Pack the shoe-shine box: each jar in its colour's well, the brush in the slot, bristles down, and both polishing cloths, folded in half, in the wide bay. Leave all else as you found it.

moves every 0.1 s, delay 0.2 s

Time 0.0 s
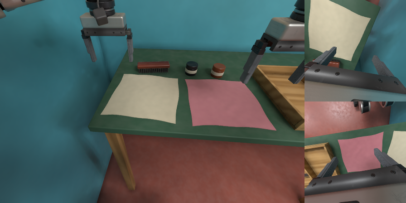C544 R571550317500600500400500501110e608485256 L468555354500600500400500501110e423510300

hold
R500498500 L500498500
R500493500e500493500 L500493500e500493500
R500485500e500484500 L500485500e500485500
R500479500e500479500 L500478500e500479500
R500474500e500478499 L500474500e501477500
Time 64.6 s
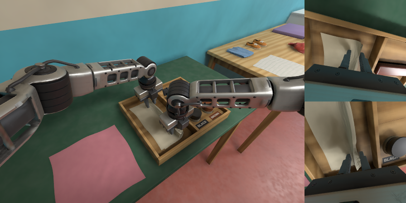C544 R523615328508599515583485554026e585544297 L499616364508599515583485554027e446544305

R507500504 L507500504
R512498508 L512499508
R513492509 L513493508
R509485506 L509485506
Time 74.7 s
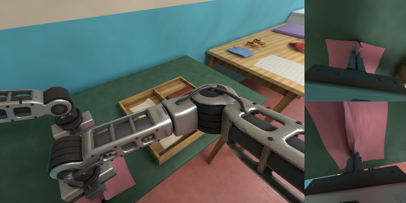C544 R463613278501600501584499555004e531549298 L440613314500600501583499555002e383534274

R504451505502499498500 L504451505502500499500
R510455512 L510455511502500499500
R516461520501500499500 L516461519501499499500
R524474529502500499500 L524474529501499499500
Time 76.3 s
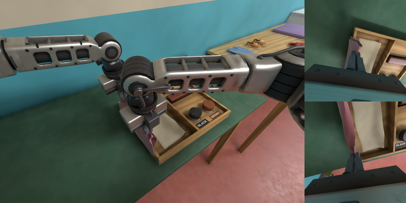C544 R500594313507599513582487555004e569538303 L476594349506599513583488555002e417530301

R521518514 L521518514
R519519512 L519519513
R518519512 L518519511501500500500
R517520511 L516520511
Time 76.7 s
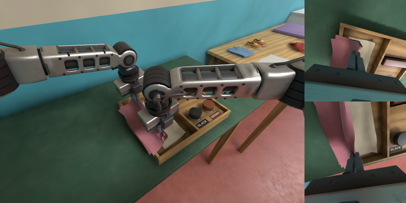C544 R510602319508599515582485555004e577541301 L486602355508599514582486555002e427536304

R516520510 L516520511
R515518510 L515518510
R513515509 L512515508
R507509505 L507509504
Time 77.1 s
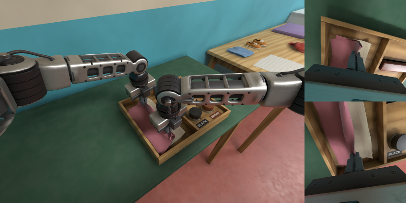C544 R517610324508599515582485555004e582544299 L493611360508599515582485555002e438541305

R502503501
hold
hold
R500500500500500500522 L500500500500500500524
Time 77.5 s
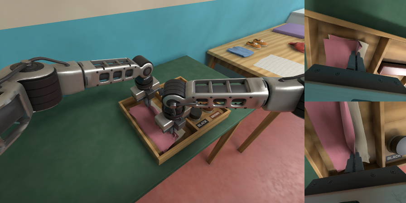C544 R519613326508599515582485555004e583545298 L496614362508599515582485555002e441543305

hold
hold
hold
R501500501 L501500501
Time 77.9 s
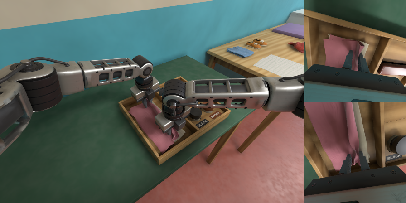C544 R519613326508599515582485555026e583545298 L496614362508599515582485555026e441543305

R506500505 L507500505
R513500509 L513500509
R517499511 L517500511
R517496511 L516497511
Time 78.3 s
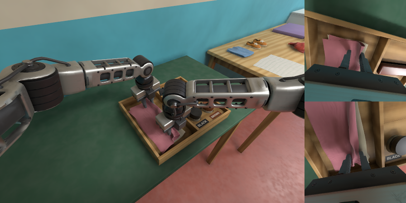C544 R521613327508599515582485555026e585545297 L498614363508599515582485555026e445544305

R510486507 L511486507
R504476503 L504475503e502484502
R500474500 L500473501
R500479500 L499479500
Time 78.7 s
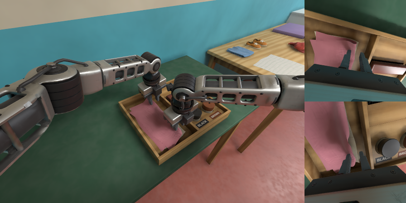C544 R527609331508599515582485555026e588541296 L503610367508599515582485555026e452541305

R500489500 L500489500
R500496500 L500496500
hold
hold
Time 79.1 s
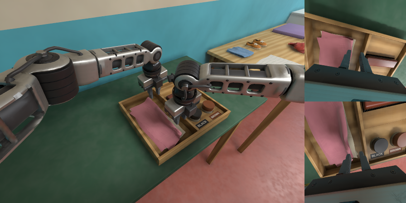C544 R527603331508599515582485555026e589539296 L503603367508599515582485555026e451538305

R500492500500500500540 L499489500500500500540
R500483499500500500540 L496476499500500500540
R501474496500500500540 L485467495500500500540
R501469493500500500516 L472465491500500500518
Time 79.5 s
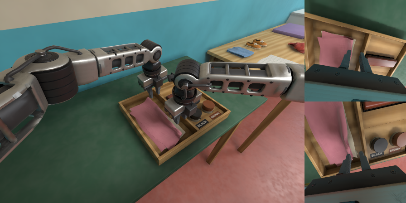C544 R527600331508599515582485555049e589537296 L503600367508599515582485555047e449536306

R501467489 L462469488e452478496
R501470486 L459475487
R502477487 L466482489
R501485491 L476488492
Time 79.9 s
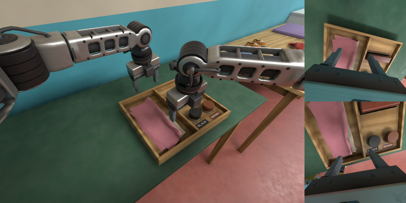C544 R527587327508599515582485555080e592531295 L490586363508598516582485555080e431527305

R501493495 L488494496
L496498499
hold
hold
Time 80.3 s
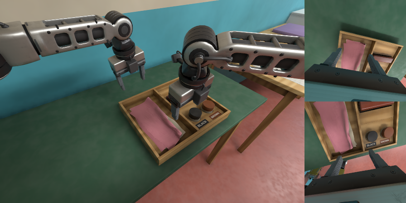C544 R528581323508599515582485555080e593529295 L482582360508598516582485555080e424526303

hold
hold
hold
hold
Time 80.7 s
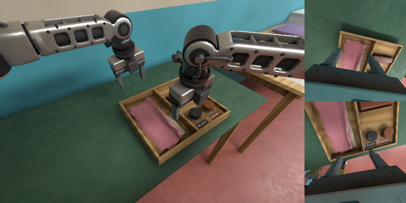C544 R528581324508599515582485555080e592529295 L482582360508599515582485555080e424526303

hold
hold
hold
hold
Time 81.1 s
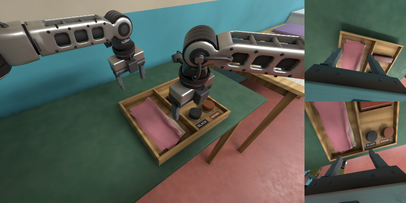C544 R528582324508599515582485555080e592529295 L482582360507599515582485555080e424526303

done
